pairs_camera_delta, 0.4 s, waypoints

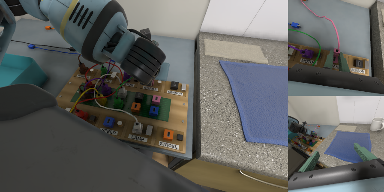R 447 81 142, -34 -47 82, 93 -31 21, 110. L 26 -79 475, 13 -5 99, 97 19 -12, 17. Base. Head 28 55. Camera 1263, 0 -57 -82

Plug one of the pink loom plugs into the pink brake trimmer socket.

R: position x=+0 y=+0 z=-1 | L: position x=-2 y=-1 z=-17 rotation rx=-0.7 ry=-0.1 rz=+0.2 grip=-17 | base forward=+0 left=+0 turn_left=+0.0
